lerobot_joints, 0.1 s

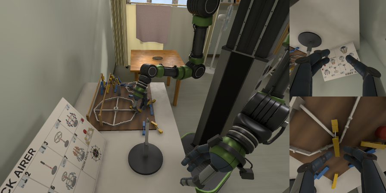R joints 13 -13 119 17 -69 156, 440 -267 44, 2 2 -100, -98 -19 -2, 27, tips 0 -23 145, 12 21 146, -12 21 147. L joints 6 15 115 8 -68 -149, 659 208 258, 43 -40 -81, 87 44 24, 40, tips 0 29 146, 12 -28 146, -12 -28 146. Torso joints 640. Base. Camera 899 302 662, -53 -61 -58, -77 64 3
{"right_j1.pos": 12.8, "right_j2.pos": -12.9, "right_j3.pos": 119.1, "right_j4.pos": 17.4, "right_j5.pos": -68.6, "right_j6.pos": 155.8, "right_grip.pos": 22, "right_thumb_x.pos": 0.0, "right_thumb_y.pos": -23.1, "right_thumb_z.pos": 145.3, "right_index_x.pos": 11.5, "right_index_y.pos": 21.4, "right_index_z.pos": 146.4, "right_middle_x.pos": -11.5, "right_middle_y.pos": 21.4, "right_middle_z.pos": 146.6, "left_j1.pos": 6.2, "left_j2.pos": 15.5, "left_j3.pos": 114.8, "left_j4.pos": 7.6, "left_j5.pos": -68.3, "left_j6.pos": -149.2, "left_grip.pos": 31, "left_thumb_x.pos": 0.0, "left_thumb_y.pos": 29.0, "left_thumb_z.pos": 145.6, "left_index_x.pos": 11.5, "left_index_y.pos": -27.7, "left_index_z.pos": 146.4, "left_middle_x.pos": -11.5, "left_middle_y.pos": -27.7, "left_middle_z.pos": 146.4, "t1.pos": 639.8, "forward.pos": 0.0, "left.pos": 0.0, "turn_left.pos": 0.0}

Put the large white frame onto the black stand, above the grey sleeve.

{"right_j1.pos": 12.8, "right_j2.pos": -13.0, "right_j3.pos": 119.0, "right_j4.pos": 17.5, "right_j5.pos": -68.4, "right_j6.pos": 155.7, "right_grip.pos": 21, "right_thumb_x.pos": 0.0, "right_thumb_y.pos": -21.3, "right_thumb_z.pos": 145.4, "right_index_x.pos": 11.5, "right_index_y.pos": 19.6, "right_index_z.pos": 146.4, "right_middle_x.pos": -11.5, "right_middle_y.pos": 19.9, "right_middle_z.pos": 146.4, "left_j1.pos": 6.2, "left_j2.pos": 15.5, "left_j3.pos": 114.8, "left_j4.pos": 7.6, "left_j5.pos": -68.3, "left_j6.pos": -149.2, "left_grip.pos": 32, "left_thumb_x.pos": 0.0, "left_thumb_y.pos": 29.4, "left_thumb_z.pos": 144.9, "left_index_x.pos": 11.5, "left_index_y.pos": -27.9, "left_index_z.pos": 146.4, "left_middle_x.pos": -11.5, "left_middle_y.pos": -27.9, "left_middle_z.pos": 146.4, "t1.pos": 639.8, "forward.pos": 0.0, "left.pos": 0.0, "turn_left.pos": 0.0}
